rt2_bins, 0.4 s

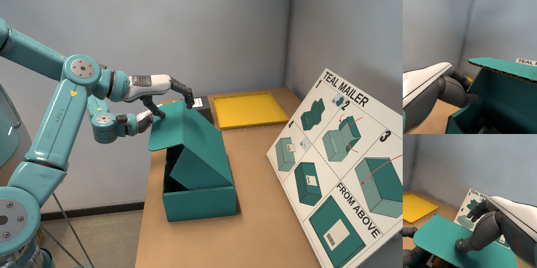R 537 16 232, 40 32 -86, 92 -16 37, 58, tips 16 11 125, 21 84 125, 4 84 125. L 559 115 123, 83 -35 -44, -51 -79 -33, 0, tips 15 -37 125, 20 -53 125, 5 -48 123. Base. Camera 516 -589 512, 11 85 -52, 98 -19 -9

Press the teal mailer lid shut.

0 145 126 98 123 168 124 97 128 128 128 128 128 128 128 128 128 128 128 128 128 128 128 255 128 128 128 128 128 128 128 128 128 128 128 128
